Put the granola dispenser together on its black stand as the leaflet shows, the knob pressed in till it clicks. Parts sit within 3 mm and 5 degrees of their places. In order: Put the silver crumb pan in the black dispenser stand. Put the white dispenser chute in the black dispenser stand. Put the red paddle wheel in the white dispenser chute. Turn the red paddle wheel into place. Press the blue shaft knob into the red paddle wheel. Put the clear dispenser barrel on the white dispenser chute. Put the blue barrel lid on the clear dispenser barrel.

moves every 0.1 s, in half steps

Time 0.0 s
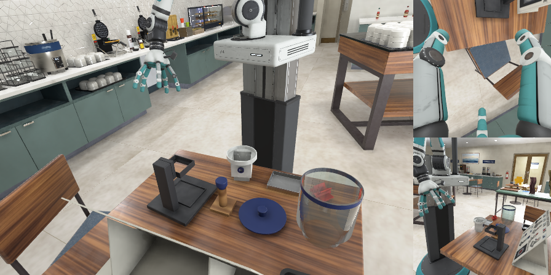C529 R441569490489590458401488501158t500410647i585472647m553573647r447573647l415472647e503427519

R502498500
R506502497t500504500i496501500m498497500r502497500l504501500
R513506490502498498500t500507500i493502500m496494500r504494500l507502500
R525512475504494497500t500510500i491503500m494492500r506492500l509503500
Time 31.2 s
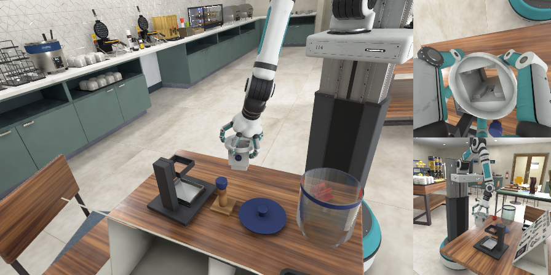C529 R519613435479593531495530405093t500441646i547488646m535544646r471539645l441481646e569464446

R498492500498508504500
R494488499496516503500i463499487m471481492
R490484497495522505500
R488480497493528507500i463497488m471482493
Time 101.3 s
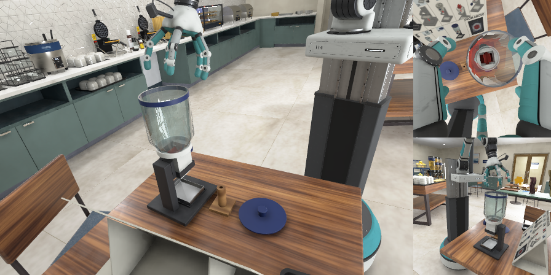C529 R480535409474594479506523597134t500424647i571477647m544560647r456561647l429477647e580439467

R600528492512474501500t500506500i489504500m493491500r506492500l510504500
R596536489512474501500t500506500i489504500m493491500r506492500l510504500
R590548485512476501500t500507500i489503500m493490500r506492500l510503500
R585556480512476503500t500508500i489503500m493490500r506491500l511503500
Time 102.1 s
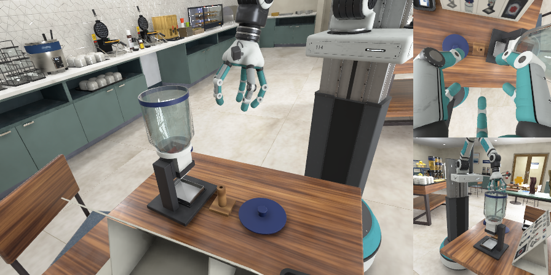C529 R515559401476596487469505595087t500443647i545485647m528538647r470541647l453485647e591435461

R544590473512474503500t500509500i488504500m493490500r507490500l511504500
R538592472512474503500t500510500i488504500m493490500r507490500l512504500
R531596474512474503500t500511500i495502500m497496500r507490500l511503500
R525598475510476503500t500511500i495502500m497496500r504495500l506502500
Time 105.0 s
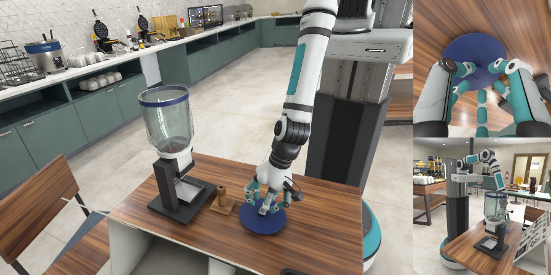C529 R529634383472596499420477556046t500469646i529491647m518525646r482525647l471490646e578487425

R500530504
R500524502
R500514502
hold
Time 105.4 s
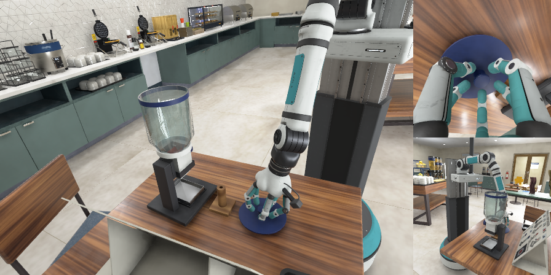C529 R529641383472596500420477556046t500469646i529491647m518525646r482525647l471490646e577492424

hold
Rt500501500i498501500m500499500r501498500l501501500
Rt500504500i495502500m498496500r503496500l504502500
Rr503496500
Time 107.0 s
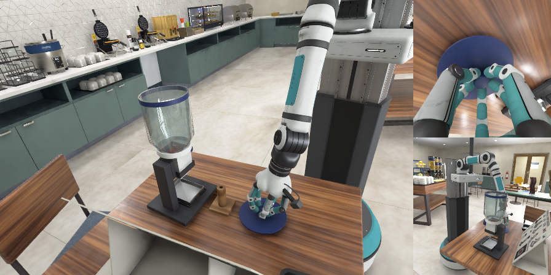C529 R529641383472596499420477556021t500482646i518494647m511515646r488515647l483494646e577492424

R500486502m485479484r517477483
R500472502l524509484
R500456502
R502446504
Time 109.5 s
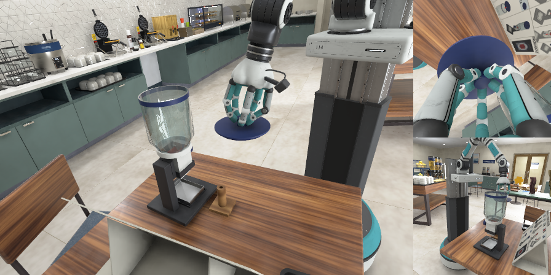C529 R515563391473596497414477545021t500483646i518494647m511515646r488516647l483495646e589441452

R464400530502496500500
R458406533502494500500
R450410534500494500500
R439424541500494498500
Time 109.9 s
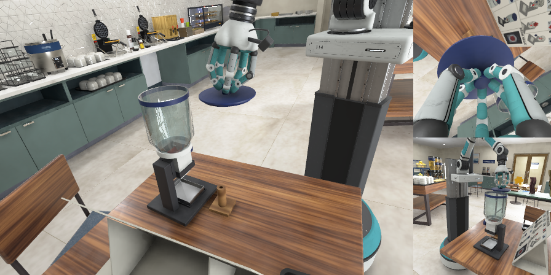C529 R506543397473596496412477541021t500483646i518494647m511515646r489516647l483495646e591435460

R428438544500494498500
R418460543502494500500
R409478538502494500500
R404498529500494500500
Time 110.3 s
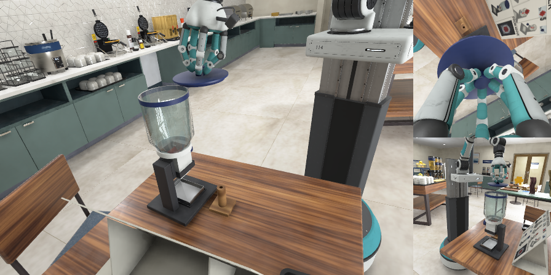C529 R489534405475597496410478537021t500483646i518494647m511515646r489516647l483495646e584438462

R401512522500496500500
R412520516500496500500
R424518509500496502500
R447512504500496504500
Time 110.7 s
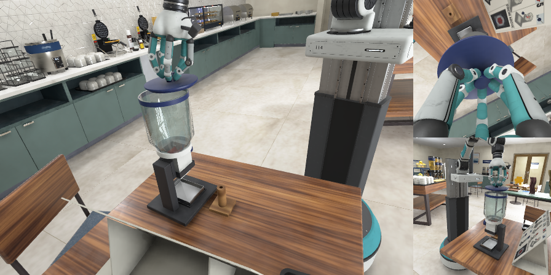C529 R470537408475597495408478534021t500483646i518494647m511515646r489516647l483495646e571450460

R470508502
R488502503
R498498502500500500500
hold
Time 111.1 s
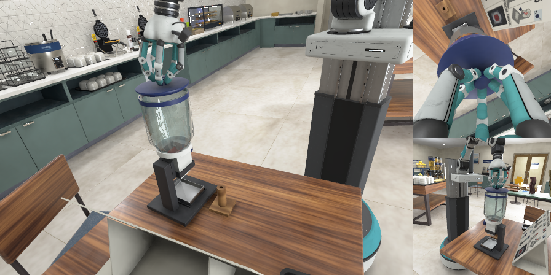C529 R465539408475597495408478533021t500483646i518494647m511515646r489516647l483495646e568454460

R502498502t500523485i466514473r523469471
hold
R500500504500500502500
R500504504
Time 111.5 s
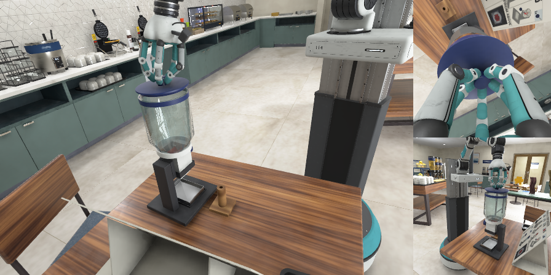C529 R465539408474597495408477533021t500483646i518494647m511515646r489516647l483495646e568454460

R502510504
R502514504500500502500
R502516504
R502514502
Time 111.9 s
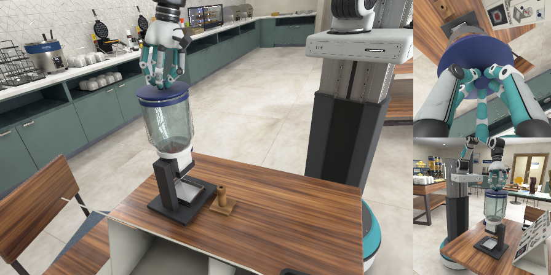C529 R465542409473596495409476533021t500483646i518494647m511515646r489516647l483495646e568454459

R502508502
R502504502
hold
hold
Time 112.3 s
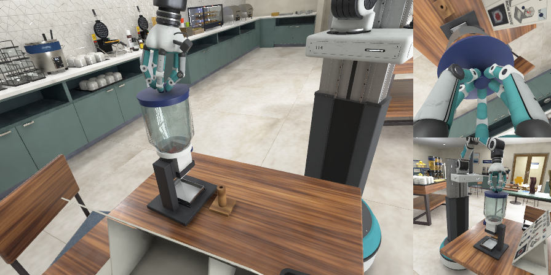C529 R465544409473596495409476533021t500483646i518494647m511515646r489516647l483495646e568455459

hold
R502498502t500512494i481508489m488484490r513483488l518507490
Rt500501500i499500500m500499500r500499500l501500500
Rt500499500i501500500m501500500r500501500l499500500
Rm500500499
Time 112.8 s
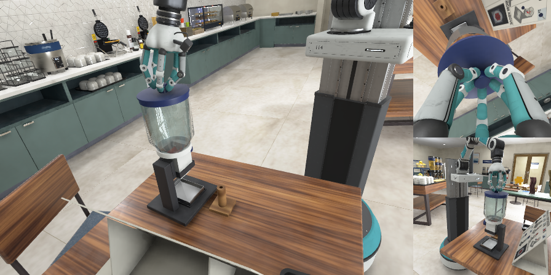C529 R465544409473596495409476533025t500480647i520494647m512517647r487518648l481494647e568454459

Rt500500499i500500499m500500499r500500499l500500499
Rt500499499i500500499m500500499r500500499l500500499
Rt500495499i504499499m502503499r497503499l496499499
Rt500493500i506498499m504505500r497504499l494498500
Rl494498500
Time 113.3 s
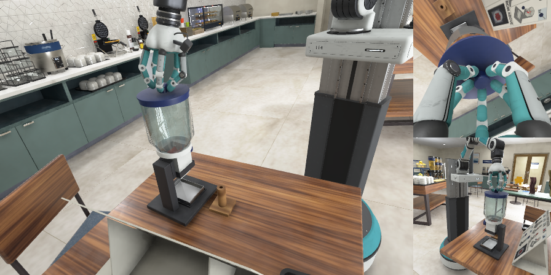C529 R465544409473596495409476533034t500475646i524492646m515520646r485520646l477493646e568455459

Rt500498501i502499500m502502501r499502500l497499501
R502496502t500495501i503499500m502503500r498503500l496499500
R502494502t500493501i504499500m502503500r497504500l495498500
R502486502t500492501m502503500
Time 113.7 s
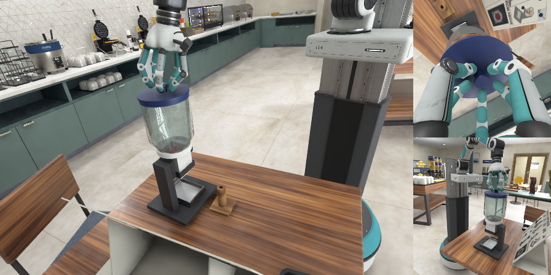C529 R465543409473596495409476533043t500470647i528491646m517523646r483524646l472491646e568454459

R502476502
R505466505t500499500
R511458511t500502499
R517456522t500498499i504498500m503504500r498503500l496499500
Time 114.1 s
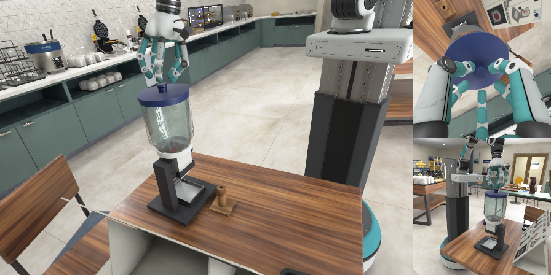C529 R466536410473596495409476533047t500468646i529491646m518525646r481525646l470490646e570452461

R526458535t500494500i508497500m505507500r496506500l493498500
R535468548t500490500i510496500m506509500r494509500l490497500
R539476561t500489500i511496500m507510500r493510500l489496500
R539484565t500490500i510497500m506509500r494509500l490497500
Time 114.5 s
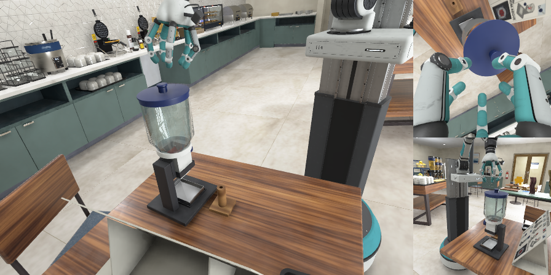C529 R473530421473596494409476533070t500456646i540487646m525535646r475535646l460487646e577442467

R535490559
R529494546
R518494532m501501500r499501500
R512496518
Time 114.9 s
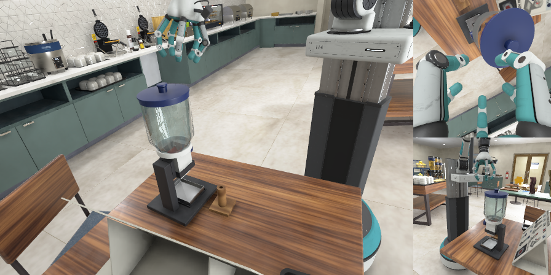C529 R478529429473596494409476533080t500452646i545485646m528539646r472539646l455486646e583435472

R505498507
hold
R502498502
hold
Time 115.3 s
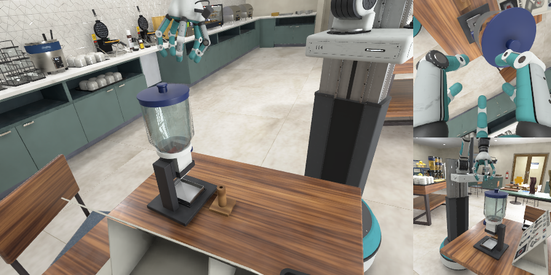C529 R478529429473596495409476533080t500452646i545485646m528539646r472539646l455486646e583435473

hold
hold
hold
hold
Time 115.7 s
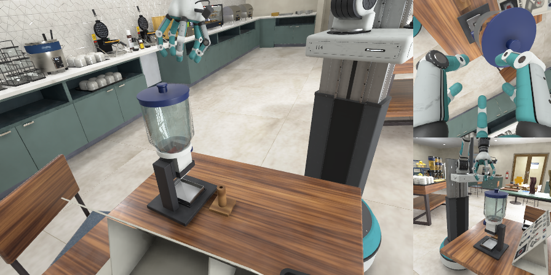C529 R478529429473596495409476533080t500452646i545485646m528539646r472539646l455486646e583435473

hold
hold
hold
hold
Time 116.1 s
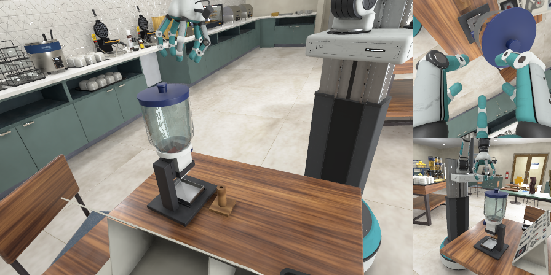C529 R478529429473596495409476533080t500452646i545485646m528539646r472539646l455486646e583435473

done
